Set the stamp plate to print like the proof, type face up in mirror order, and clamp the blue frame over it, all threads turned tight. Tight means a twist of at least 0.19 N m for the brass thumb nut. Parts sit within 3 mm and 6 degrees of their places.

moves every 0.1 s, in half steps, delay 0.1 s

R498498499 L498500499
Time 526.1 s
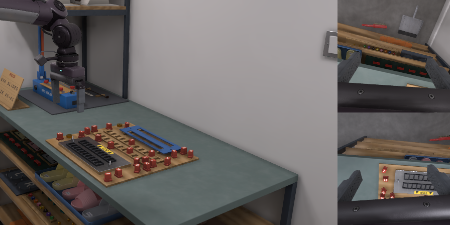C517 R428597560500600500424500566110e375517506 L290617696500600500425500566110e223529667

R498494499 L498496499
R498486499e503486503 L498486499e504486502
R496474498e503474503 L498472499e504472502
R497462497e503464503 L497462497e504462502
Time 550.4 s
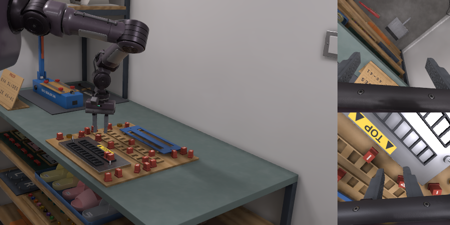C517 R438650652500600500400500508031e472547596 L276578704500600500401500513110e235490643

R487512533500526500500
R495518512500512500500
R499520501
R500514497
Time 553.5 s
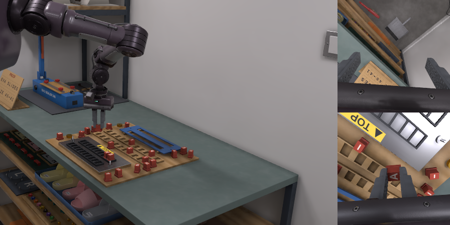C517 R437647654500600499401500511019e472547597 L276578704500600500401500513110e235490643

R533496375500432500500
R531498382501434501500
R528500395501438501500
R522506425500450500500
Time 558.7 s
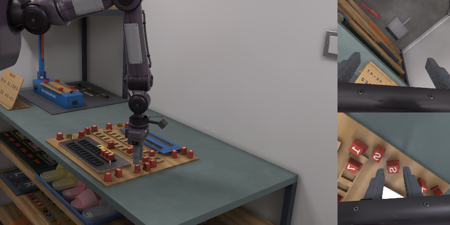C517 R481654593500600500480500402031e470511581 L276578704500600500401500513110e235490643

R497526500
R499528499
R499522499
R497512500
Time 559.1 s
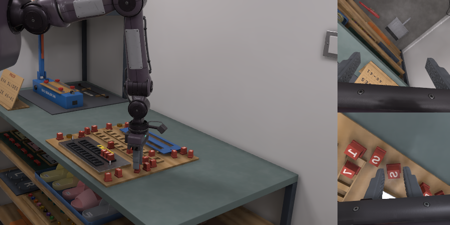C517 R481660594501600500480500402031e471515582 L276578704500600500401500513110e235490643

hold
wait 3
R499498499500500500469
hold
hold
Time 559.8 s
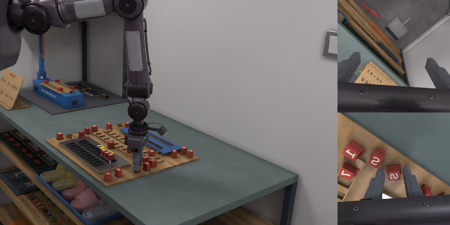C517 R480661594501600500480500402031e471516582 L276578704500600500401500513110e235490643

hold
hold
hold
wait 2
R497472497
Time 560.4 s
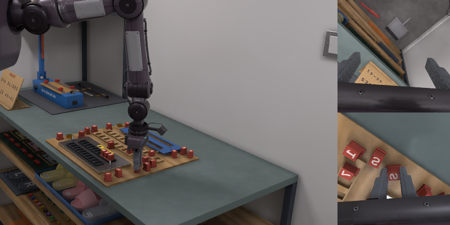C517 R481661594501600500480500402019e471516582 L276578704500600500401500513110e235490643

R496444498501502499500
R485438508501510499500
R466446522500518500500
R441462544499530501500
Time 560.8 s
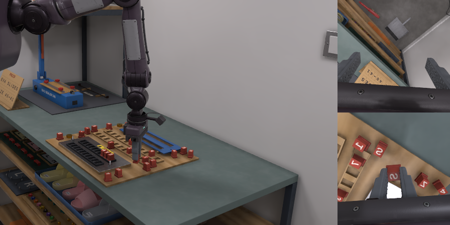C517 R479651595501600501476501403019e468508581 L276578704500600500401500513110e235490643

R418480564499540501500
R400492575500544500500
R392498580500546500500
R396498579500546500500
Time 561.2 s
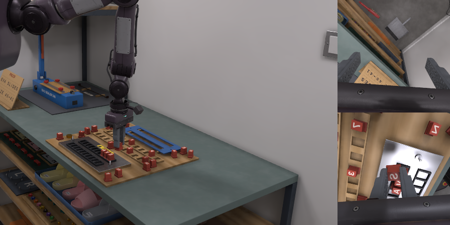C517 R459646610501600500447500415019e468507579 L276578704500600500401500513110e235490643

R408500571501544501500
R433506548501534501500
R459514529500524500500
R481524512
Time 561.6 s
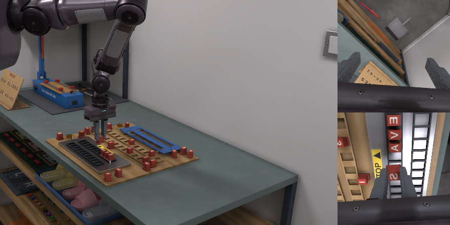C517 R442647624501600500425500434019e472521582 L276578704500600500401500513110e235490643

R494530502
R500530497
R500524497
R497512497
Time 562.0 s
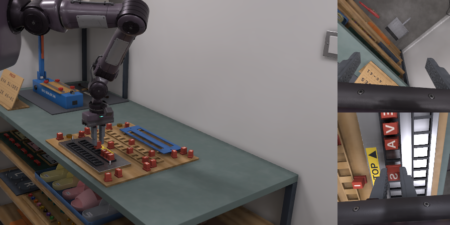C517 R441653625501600500423500437019e473528585 L276578704500600500401500513110e235490643

R499502496500502500500
hold
hold
R500502500
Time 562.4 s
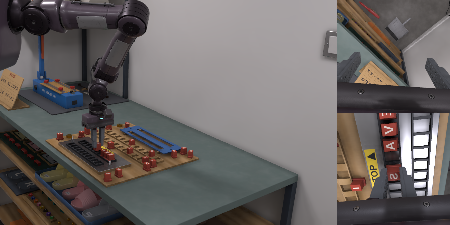C517 R441654625500600500422500437019e473530585 L276578704500600500401500513110e235490643

R500506500500498500500
R500508500
R499508499
R499508499
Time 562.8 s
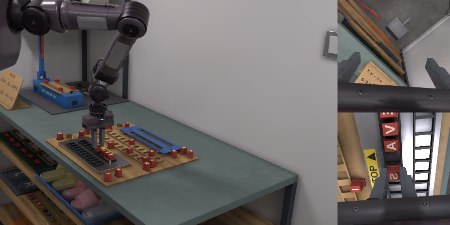C517 R441656625500600499423500437019e473531586 L276578704500600500401500513110e235490643

R499510499
hold
hold
R499500499500500500512
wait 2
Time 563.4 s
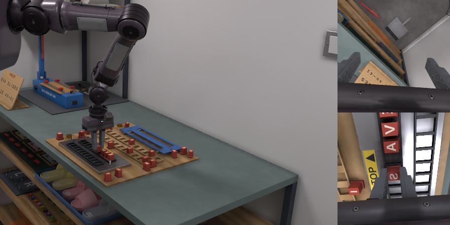C517 R441658625500600499423500437019e473532586 L276578704500600500401500513110e235490643

hold
hold
hold
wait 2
R500476497
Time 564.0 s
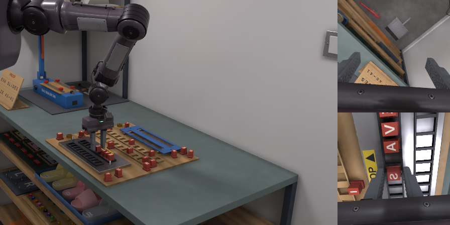C517 R441658625500600499423500437031e473533586 L276578704500600500401500513110e235490643

R500454500
R502460514501490499500
R508476533500478500500
R517490568500464500500
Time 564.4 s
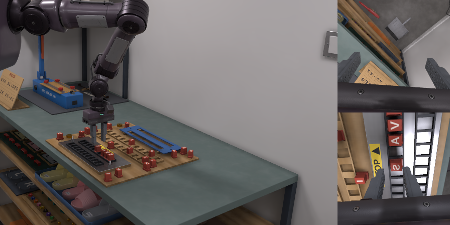C517 R441650628501600500426500432031e473528585 L276578704500600500401500513110e235490643

R526496599500452500500
R531500620500448500500
R534500630500446500500
R534498632500444500500e484584576
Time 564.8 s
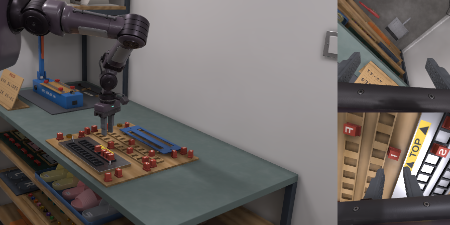C517 R446650647500600500451500413031e473540591 L276578704500600500401500513110e235490643

R533498631501446499500e476570588
R533498634501446499500
R533498631501444499500
R531498622501444499500
